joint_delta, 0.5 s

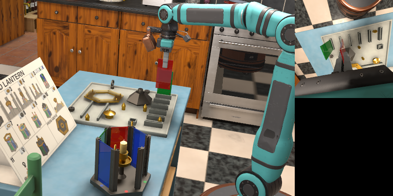R joints 56 -6 106 0 80 -35, 361 -441 203, 0 0 -100, 35 94 0, 4. Camera 789 1118 731, -21 -89 -39, -98 19 8

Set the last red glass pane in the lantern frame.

R373441511503546579496
